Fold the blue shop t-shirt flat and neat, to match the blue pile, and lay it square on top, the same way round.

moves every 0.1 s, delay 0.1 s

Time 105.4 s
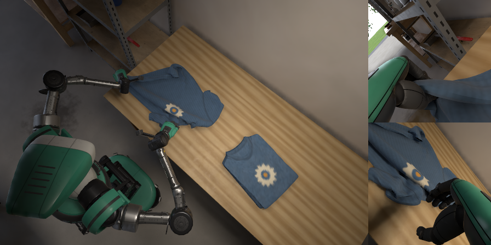C572 R483779325500600500538500593049t515515625i521579625m504579625r487580622l472582609e502748223 L411811422489597523541526413000t517460625i522447626m504453625r488453622l472451609e347741377

hold
R500500500
hold
R500500501
R499502503502499500500
R498506505503498499500
R497511508504496499500e500502498
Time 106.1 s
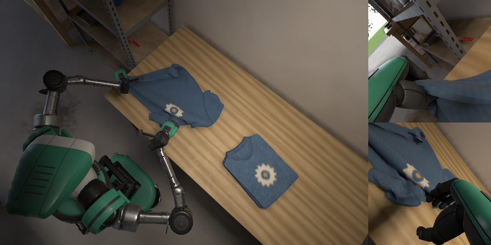C572 R483780326500600501537499593049t515515625i521579625m504579625r487580622l472582609e502748223 L411811422489597523541526413000t517460625i522447626m504453625r488453622l472451609e347741377

R497514512505494499500
R497517514507493498500
R496521515508493498500
R496523514508492498500
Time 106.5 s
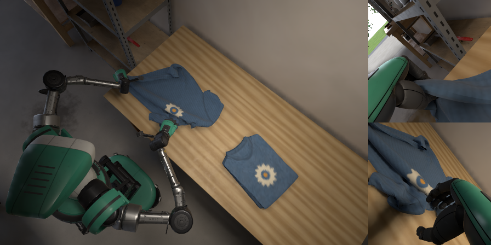C572 R482786331502600509529491595049t515515625i521579625m504579625r487580622l472582609e502750223 L411811422489597523541526413000t517460625i522447626m504453625r488453622l472451609e347741377

R497523513508492498500
R498523511509492498500
R498524509509493499500
R498525507507494499500
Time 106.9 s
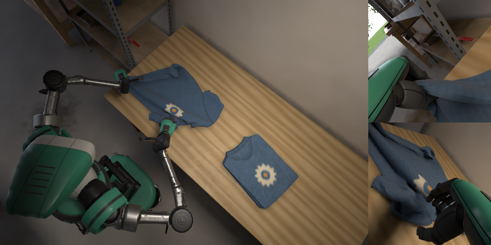C572 R481796337503598520518479596049t515515625i521579625m504579625r487580622l472582609e501756222 L411811422489597523541526413000t517460625i522447626m504453625r488453622l472451609e347741377

R498525507505496499500
R499525507
R499525506501499500500
R499524504
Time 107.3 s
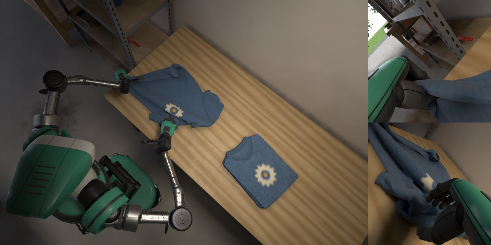C572 R480806340503597526513474596049t515515625i521579625m504579625r487580622l472582609e500761222 L411811422489597523541526413000t517460625i522447626m504453625r488453622l472451609e347741377

R500521503e499506504
R500516502
R500511501
hold
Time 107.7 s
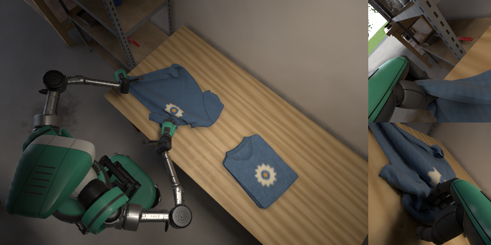C572 R480814341503596526512474596049t515515625i521579625m504579625r487580622l472582609e500764224 L411811422489597523541526413000t517460625i522447626m504453625r488453622l472451609e347741377

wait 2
R500500500
Rt500502500i500497500m500497500r500497500l500497500
Rt501507499m500499500r500494500l500494500
R500500501t500503500m500498500r500497500l500497500
Rt500504500i500498500m500499500r500495500l500495500
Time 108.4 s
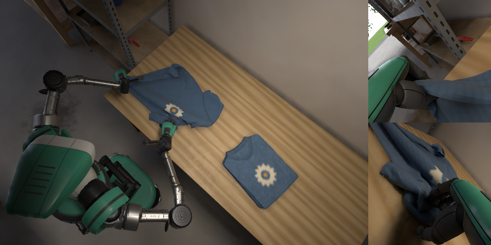C572 R480815341503596526512474596045t515517624i521577625m504577625r487577622l472579609e500765224 L411811422489597523541526413000t517460625i522447626m504453625r488453622l472451609e347741377

R500500501t501513498i500493499m500495499r500495500
Rt500502500i500498500m500498500r500497500
R500501501t500503500i500496500m500496500r500496500l500496500
Rt499499501i500497501m500496501
